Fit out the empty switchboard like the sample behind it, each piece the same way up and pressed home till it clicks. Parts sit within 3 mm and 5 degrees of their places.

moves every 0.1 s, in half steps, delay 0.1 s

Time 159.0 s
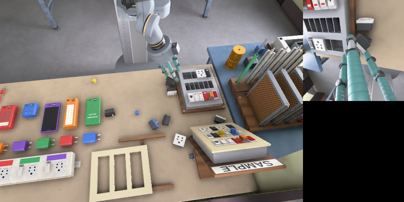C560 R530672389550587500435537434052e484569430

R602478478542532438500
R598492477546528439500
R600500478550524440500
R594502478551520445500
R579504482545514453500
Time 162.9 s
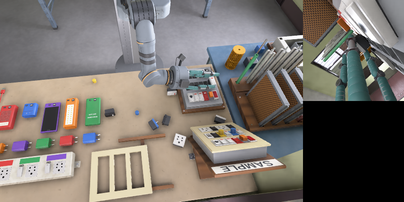C560 R568673381597523512477597498052e491606402

R502508500
R500512500
R500512500
hold
hold
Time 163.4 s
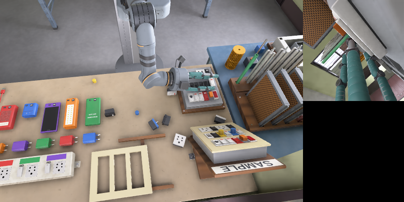C560 R568675381597523512477597498052e491608402

hold
hold
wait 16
R500500500500500500510
R500502500500500500507
hold
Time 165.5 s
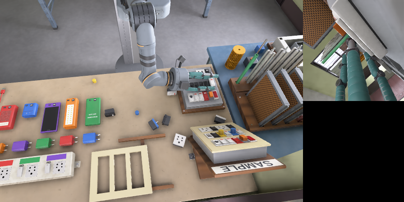C560 R568675381597523512477597498056e491607402

hold
hold
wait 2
R500476500
R496458501499500504488
R481468503492496517500
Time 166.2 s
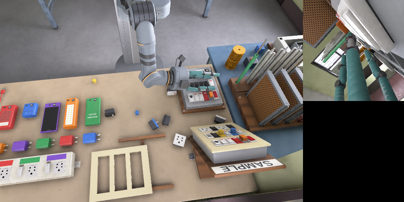C560 R568671381596524512476597497057e491603403

R459490506483490535500
R436504509476484554500
R419508513471480567500
R411510511470476573500
R407514510471472575500
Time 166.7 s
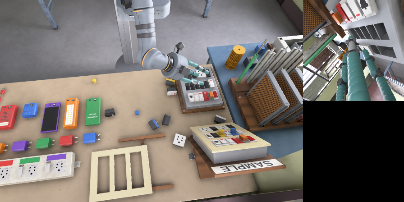C560 R550671384570570514435571472047e489580417

R405520507474468578500
R405522507479466577500
R405524507483466578500
R405524507485466577500
R420522505490470566500
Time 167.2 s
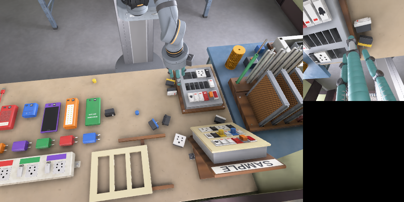C560 R524676386505599509421509440047e501573427

R441518504496478550500
R467512502499488531500
hold
hold
hold
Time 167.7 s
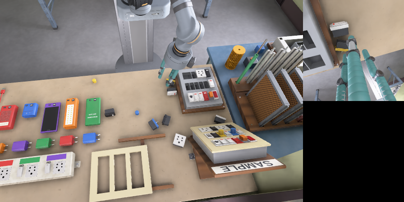C560 R516678387481598506427490432047e508575427

hold
R499516512
R497530520
R498538516
R500536510
